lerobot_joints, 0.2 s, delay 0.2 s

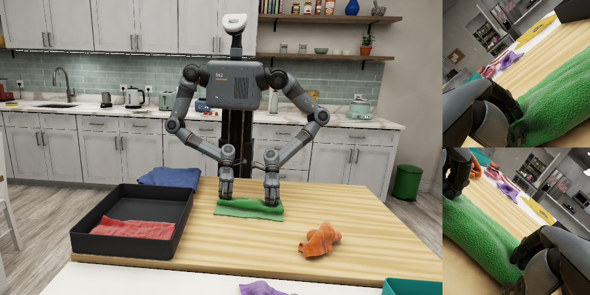R joints 13 22 -82 90 -37 -64 94, 385 51 813, 21 3 -98, 97 14 21, 30, tips 17 24 124, 26 70 125, 6 70 124, -15 70 121. L joints -9 55 -57 104 -43 -48 106, 395 238 813, 23 4 -97, -96 -13 -23, 14, tips 18 -36 120, 25 -64 123, 6 -67 123, -14 -66 121. Torso joints 800. Base. Camera 1534 261 1388, -94 -20 -28, -22 97 3
{"right_j1.pos": 13.5, "right_j2.pos": 22.1, "right_j3.pos": -81.9, "right_j4.pos": 90.5, "right_j5.pos": -36.5, "right_j6.pos": -64.5, "right_j7.pos": 94.0, "right_grip.pos": 31, "right_thumb_x.pos": 16.7, "right_thumb_y.pos": 23.7, "right_thumb_z.pos": 123.6, "right_index_x.pos": 25.6, "right_index_y.pos": 69.9, "right_index_z.pos": 125.0, "right_middle_x.pos": 5.6, "right_middle_y.pos": 70.2, "right_middle_z.pos": 124.5, "right_ring_x.pos": -14.6, "right_ring_y.pos": 69.9, "right_ring_z.pos": 121.2, "left_j1.pos": -8.9, "left_j2.pos": 54.9, "left_j3.pos": -56.9, "left_j4.pos": 104.4, "left_j5.pos": -42.9, "left_j6.pos": -48.1, "left_j7.pos": 106.4, "left_grip.pos": 14, "left_thumb_x.pos": 17.9, "left_thumb_y.pos": -35.9, "left_thumb_z.pos": 120.2, "left_index_x.pos": 25.1, "left_index_y.pos": -64.5, "left_index_z.pos": 123.1, "left_middle_x.pos": 5.6, "left_middle_y.pos": -67.3, "left_middle_z.pos": 123.0, "left_ring_x.pos": -14.3, "left_ring_y.pos": -66.3, "left_ring_z.pos": 121.0, "t1.pos": 800.1, "forward.pos": 0.0, "left.pos": 0.0, "turn_left.pos": 0.0}

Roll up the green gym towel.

{"right_j1.pos": 13.5, "right_j2.pos": 21.9, "right_j3.pos": -81.9, "right_j4.pos": 90.0, "right_j5.pos": -36.4, "right_j6.pos": -64.3, "right_j7.pos": 94.0, "right_grip.pos": 31, "right_thumb_x.pos": 16.8, "right_thumb_y.pos": 23.6, "right_thumb_z.pos": 123.6, "right_index_x.pos": 25.6, "right_index_y.pos": 69.8, "right_index_z.pos": 124.0, "right_middle_x.pos": 5.6, "right_middle_y.pos": 69.6, "right_middle_z.pos": 124.6, "right_ring_x.pos": -14.8, "right_ring_y.pos": 70.2, "right_ring_z.pos": 121.2, "left_j1.pos": -8.7, "left_j2.pos": 54.6, "left_j3.pos": -56.9, "left_j4.pos": 104.0, "left_j5.pos": -42.9, "left_j6.pos": -47.9, "left_j7.pos": 106.4, "left_grip.pos": 15, "left_thumb_x.pos": 17.1, "left_thumb_y.pos": -32.3, "left_thumb_z.pos": 122.6, "left_index_x.pos": 25.1, "left_index_y.pos": -63.9, "left_index_z.pos": 124.2, "left_middle_x.pos": 5.6, "left_middle_y.pos": -64.8, "left_middle_z.pos": 124.2, "left_ring_x.pos": -14.2, "left_ring_y.pos": -61.6, "left_ring_z.pos": 121.1, "t1.pos": 799.9, "forward.pos": 0.0, "left.pos": 0.0, "turn_left.pos": 0.0}
